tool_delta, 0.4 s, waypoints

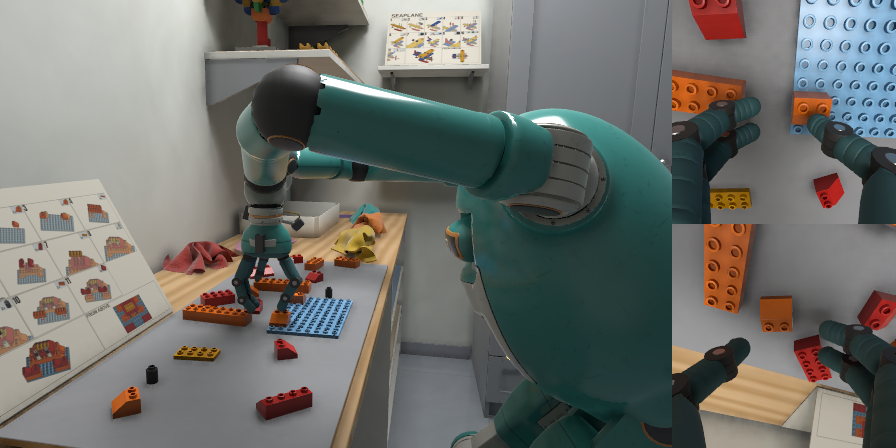R -176 263 1012, -25 97 1, 21 7 -98, 53, tips 0 -36 145, 12 35 147, -12 35 147. L -120 283 839, 1 100 0, 99 -1 -16, 36, tips 0 27 144, 12 -26 147, -12 -27 147. Base. Camera 338, 0 16 99, 100 -1 0

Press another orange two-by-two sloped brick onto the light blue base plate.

R499499501500500500499t500500501i500500499m500500499 L500499512501500500501t500500501i500500500m500500500 B500500500
